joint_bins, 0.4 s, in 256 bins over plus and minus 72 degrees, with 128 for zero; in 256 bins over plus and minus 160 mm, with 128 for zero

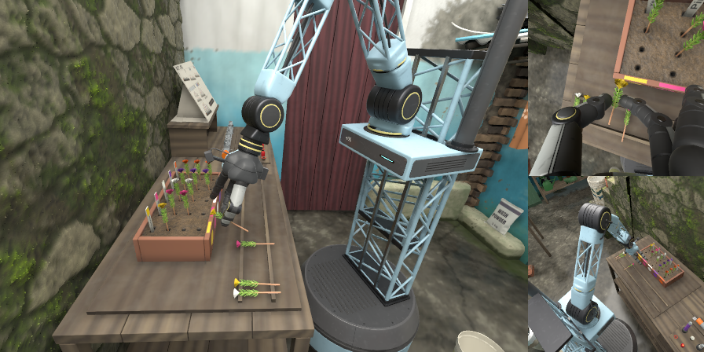R joints -12 32 3 120 6 5 107, 702 179 148, 37 14 -92, -11 -98 -19, 10, tips 0 -18 175, 30 116 164, 0 16 178, -30 118 163. Torso joints 549. Camera 812 753 553, -31 -84 -44, -94 33 4

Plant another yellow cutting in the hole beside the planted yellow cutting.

117 131 115 137 138 74 121 0 128 128 128 128 131 126 128 128 128 128 128 128 128
